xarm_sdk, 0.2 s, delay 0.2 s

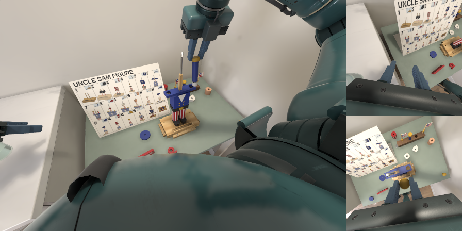R 395 -282 403, 28 -7 -96, -20 -98 1, 27. L 466 253 283, 44 -37 -82, -65 -76 0, 45. Base. Head -29 52. Camera 95 -36 574, 54 -30 -78, -48 -88 0
right.set_servo_cartesian([395.2, -282.1, 403.4, 179.5, -16.8, -11.5])
right.set_gripper_position(205)
left.set_servo_cartesian([466.0, 252.9, 282.9, -179.7, -34.9, -40.6])
left.set_gripper_position(346)
base.move(0.0, 0.0, 0.0)
head.move(-28.7, 51.6)

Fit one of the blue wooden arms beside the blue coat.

right.set_servo_cartesian([386.6, -202.7, 379.2, 179.7, -29.0, -18.2])
right.set_gripper_position(3)
left.set_servo_cartesian([466.1, 252.9, 283.1, -179.7, -34.9, -40.5])
base.move(0.0, -0.1, 0.0)
